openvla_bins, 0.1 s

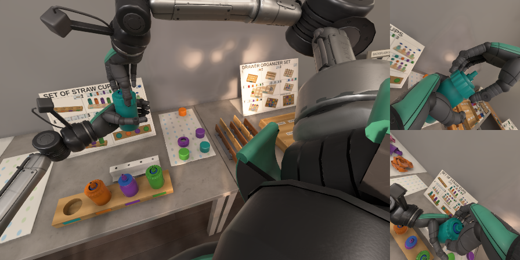R -188 -89 414, -9 78 62, -61 -54 58, 50, tips 15 16 124, 21 81 125, 4 82 125, -13 76 121, -27 78 109. L -149 -53 459, 99 -5 13, 13 68 -73, 55, tips 15 -11 124, 21 -82 125, 4 -81 125, -12 -80 121, -27 -90 109. Base. Head -44 42. Camera 613, 1 -73 -68

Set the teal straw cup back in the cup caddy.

128 128 128 128 128 128 94 128 128 128 128 128 128 128 128 128 128 128 128 128 128 128 128 128 128 128 128 128 157 128 129 128 128 127 128 128 128 128 128 128 128 128 128 128 128 128 128 128 128
